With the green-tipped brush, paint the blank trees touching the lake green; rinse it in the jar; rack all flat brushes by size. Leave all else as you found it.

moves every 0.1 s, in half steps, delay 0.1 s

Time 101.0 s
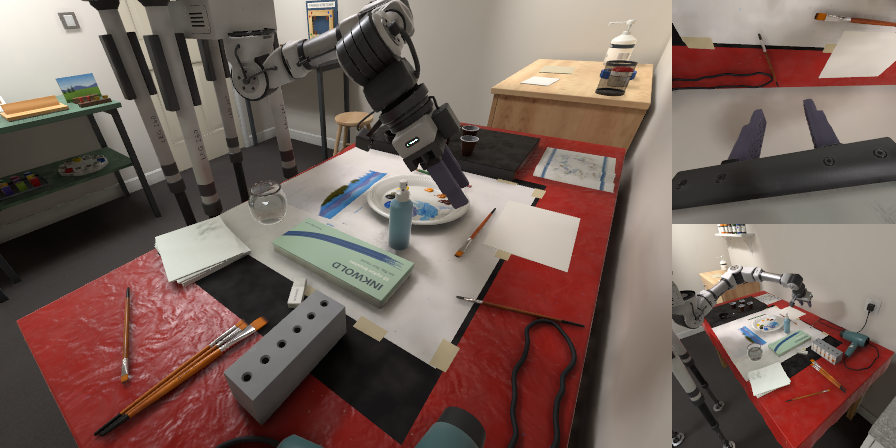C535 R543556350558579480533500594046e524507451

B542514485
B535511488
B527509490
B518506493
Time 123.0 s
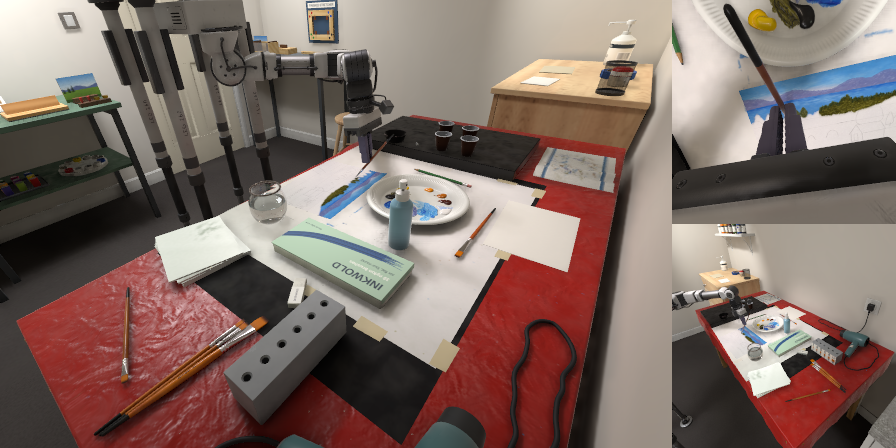C535 R515587453511599491443499418005e497540547

R489488507
hold
R499496502
R514510493
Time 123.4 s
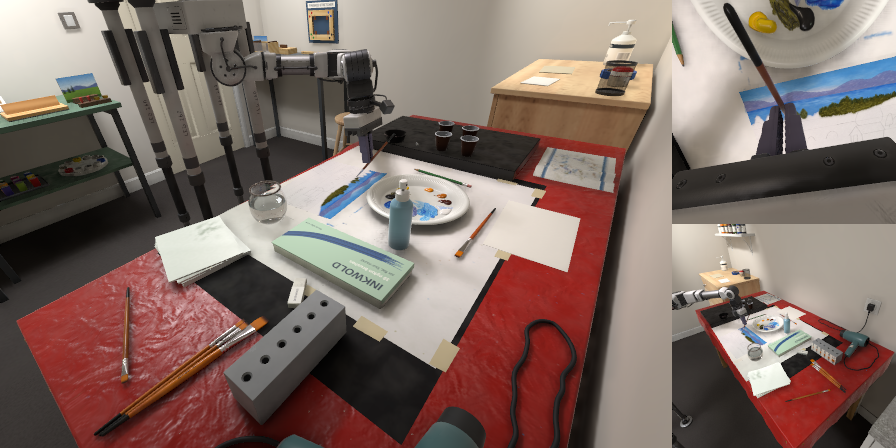C535 R514586454512599491443499418005e497540548

R517516488
R504506495
R488488508e498502512
R482484519e496504520
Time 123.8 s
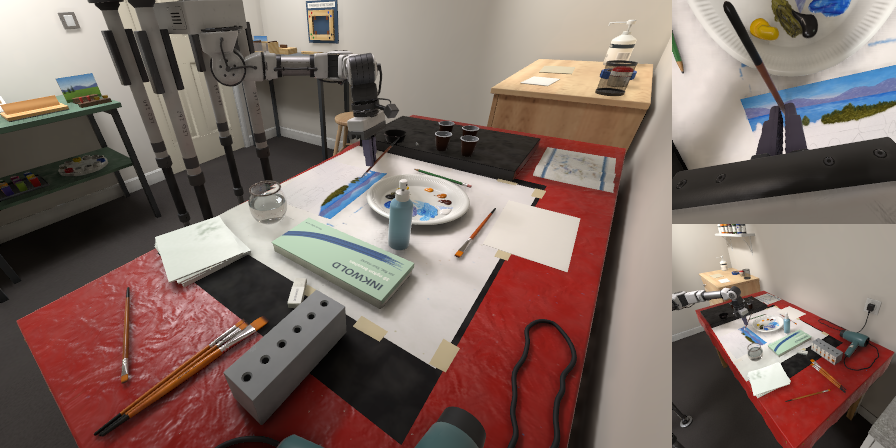C535 R516588452511599491443499418005e497540546

R488494521
R504510508
R512518495
R504506495
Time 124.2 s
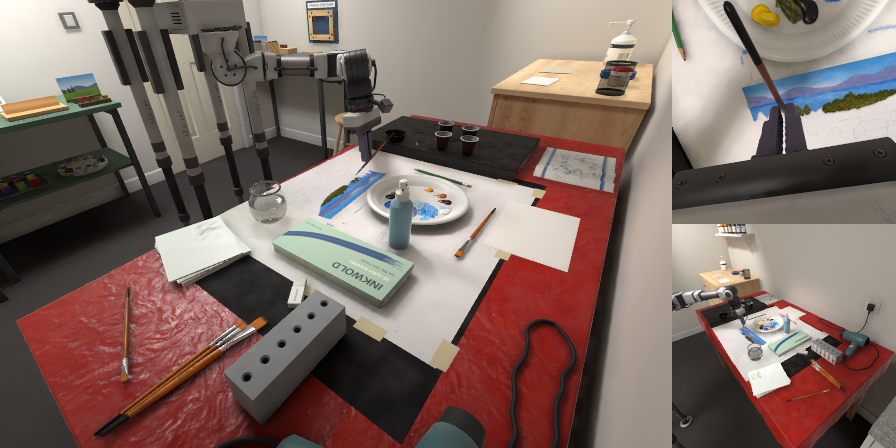C535 R514586456512599491443499418005e496541550

R489488507
R492484506
R504494498
R516510487
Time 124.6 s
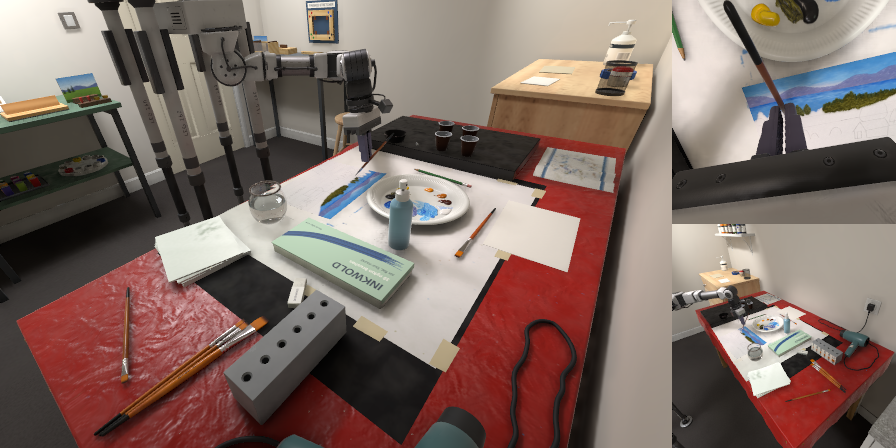C535 R514586456512599491443499418005e496541549

R519518487
R505506497
R491488508
R490484509
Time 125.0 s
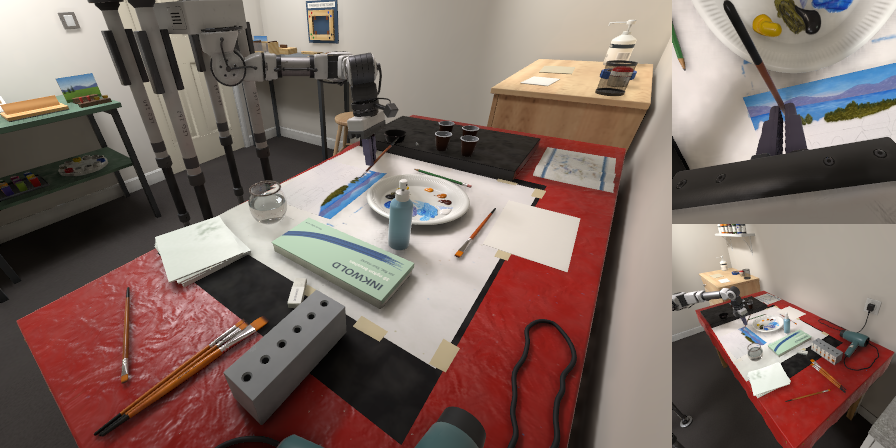C535 R516587454511599491443499418005e496541549

R499494502
R513510490
R517518486
R505506497
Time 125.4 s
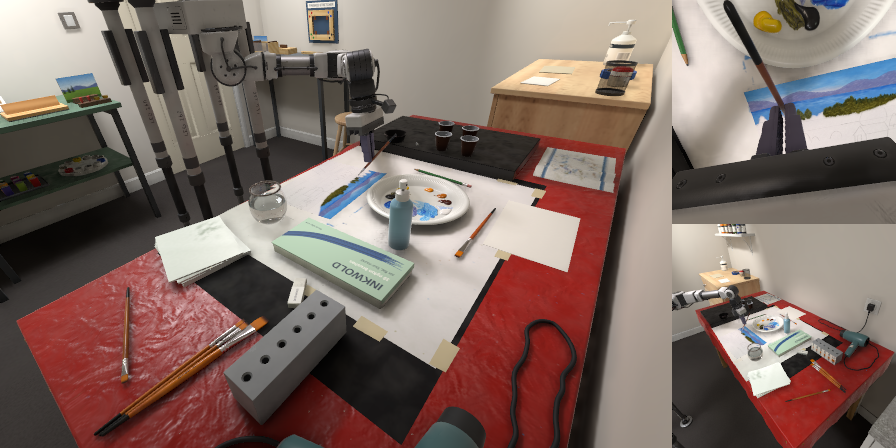C535 R517587454511599491443499418005e497541547

R488488511
R482484519
R489494519
R502510507
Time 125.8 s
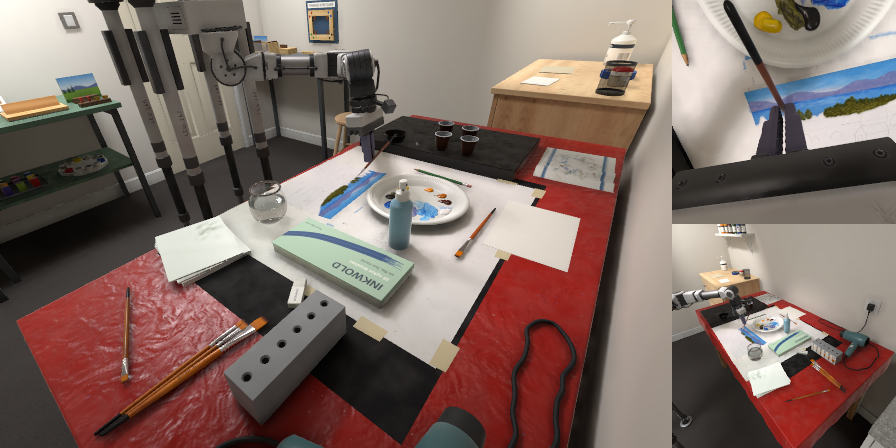C535 R515586455512599491443499418005e496540549

R512518495
R503506497
R490488509
R492476522
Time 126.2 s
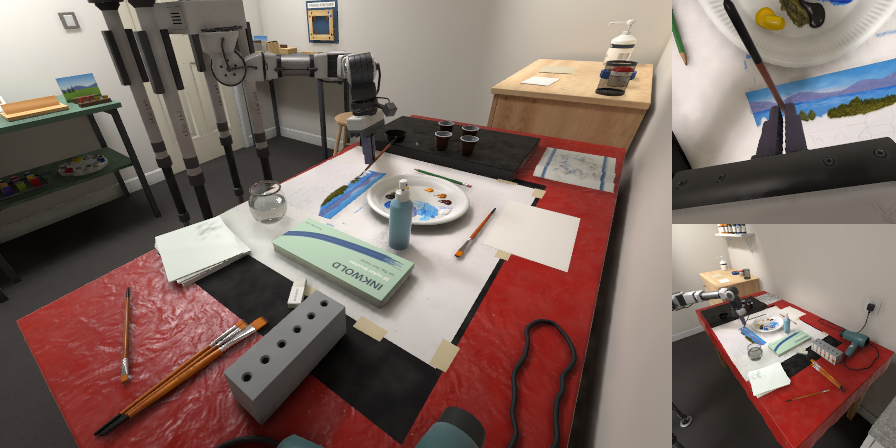C535 R516587456511599491443499418005e496540551

R504480527
R506490518
R503496505
hold
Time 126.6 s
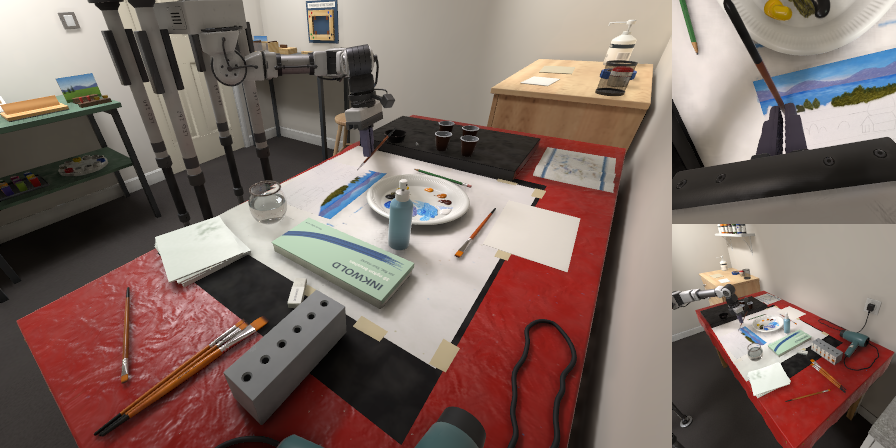C535 R516584460511599491443499418005e495539554

hold
R498508493
R496516486
R505522481
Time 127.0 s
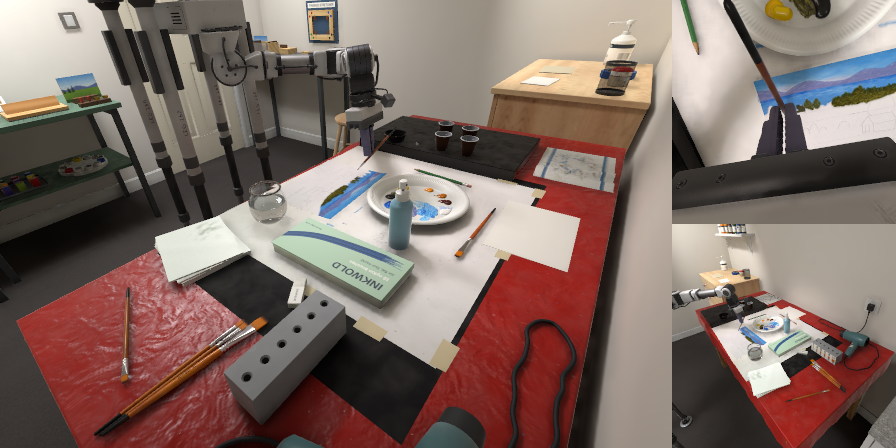C535 R515585459511599491443499418005e496540553

R514522483e503516484
R504506495
R488488508
R490484509
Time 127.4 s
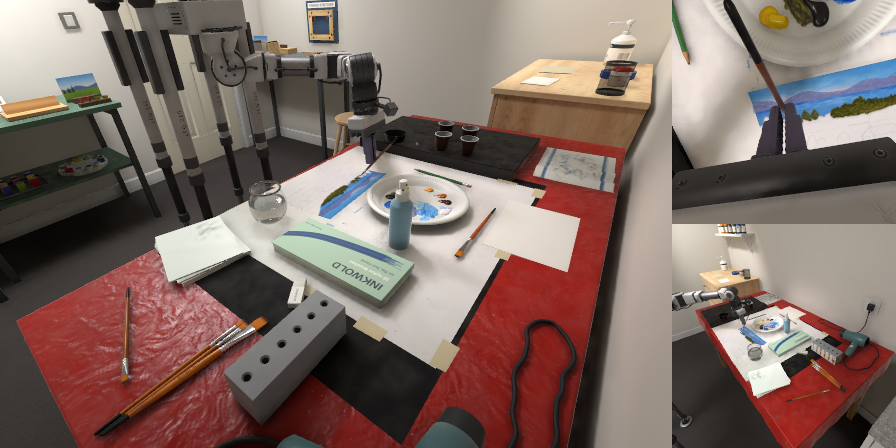C535 R516587457511599491443499418005e496541551

R502494501
R513510490
R516516487
R504506495
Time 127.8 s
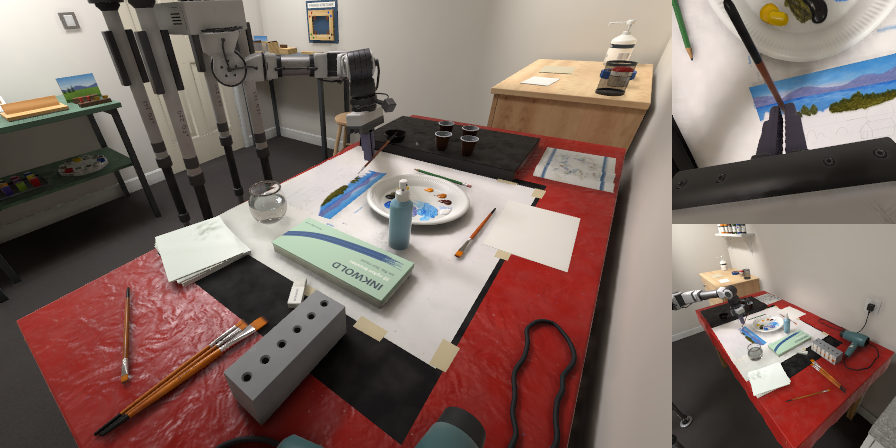C535 R517587457511599491443499418005e496541550

R489488507
hold
R500494503
R512510492
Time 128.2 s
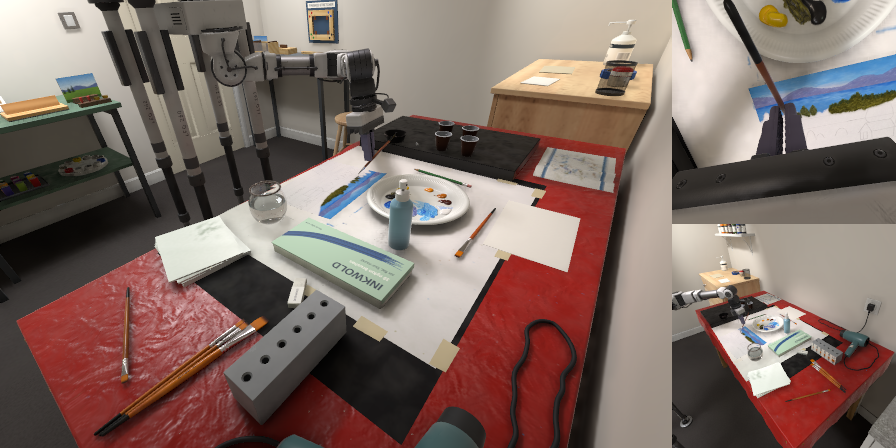C535 R516586457512599491443499418005e496540551

R519516487
R505506497
R489490507
R488486508
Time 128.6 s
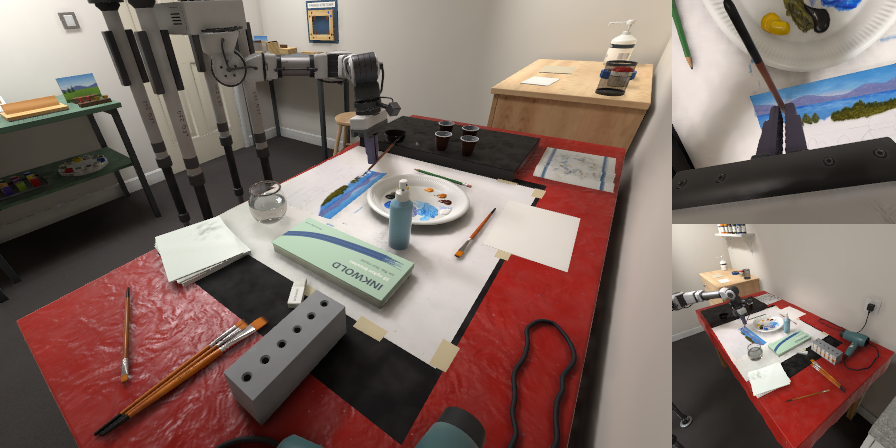C535 R518587456511599491443499418005e496540550

R500494500
R512510492
R517516488
R505506497
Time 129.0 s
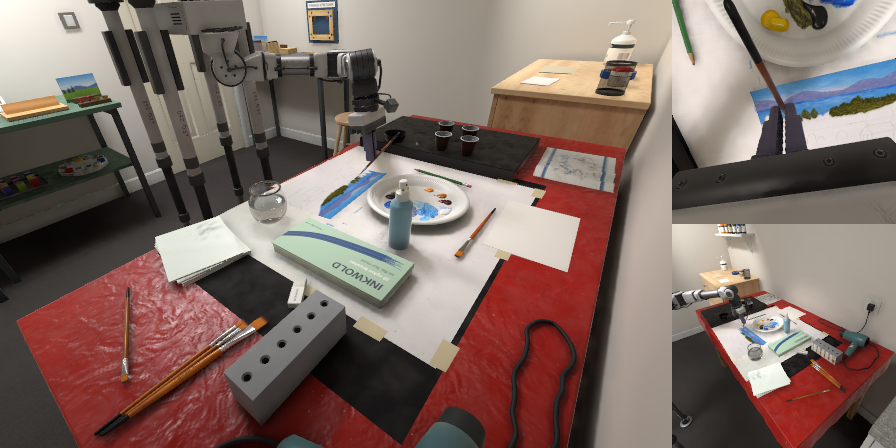C535 R518587456511599491443499418005e496541549

R489488507
R488484508
R500494500
R513510490
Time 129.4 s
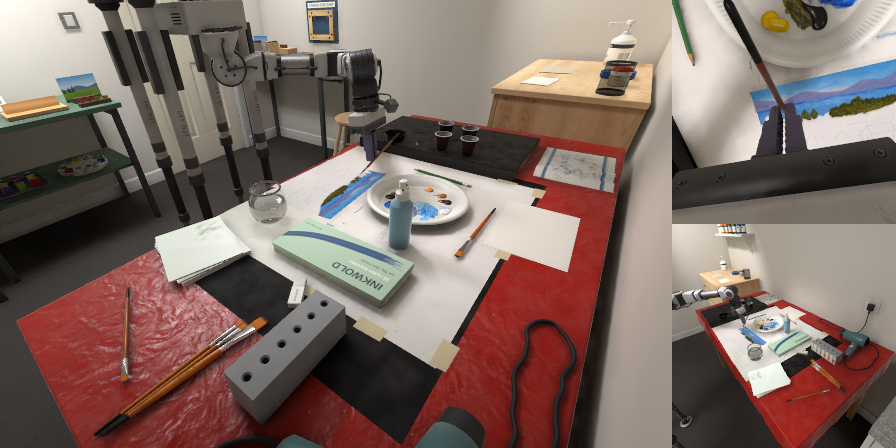C535 R517586457512599491443499418005e496540550

R517518488
R505506497
R488488511e498502509
R481478529
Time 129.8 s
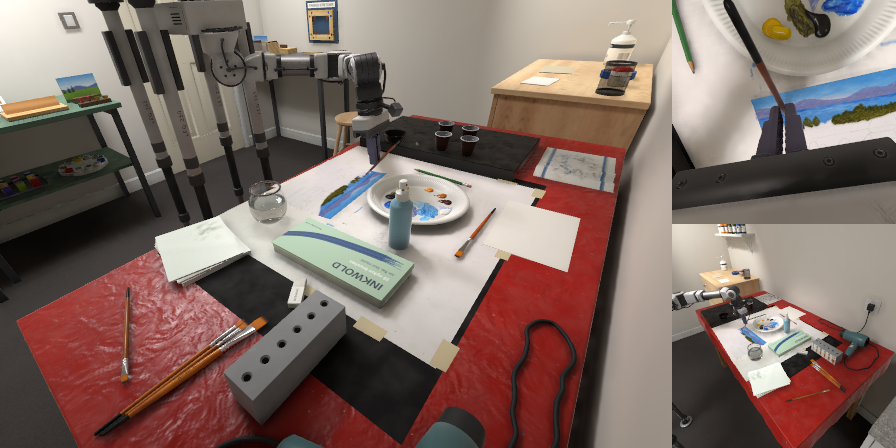C535 R519588455511599491443499418005e496540549

R484480538
R491488529
hold
hold
